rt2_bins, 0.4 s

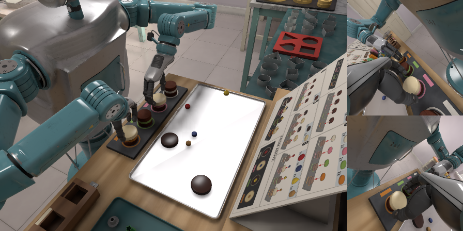R 354 -126 871, 0 0 -100, -32 95 0, 65, tips 15 7 125, 21 86 126, 4 87 126. L 354 46 871, 0 0 -100, -1 100 0, 65, tips 16 -7 125, 22 -87 126, 4 -87 126. Base. Camera 740 -489 1403, -37 61 -70, 88 47 -6

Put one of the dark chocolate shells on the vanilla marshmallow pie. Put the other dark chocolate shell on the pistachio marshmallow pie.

0 165 122 139 128 128 109 82 128 128 128 128 128 128 128 128 128 143 112 139 128 128 125 81 128 128 128 128 128 128 128 128 128 128 128 128
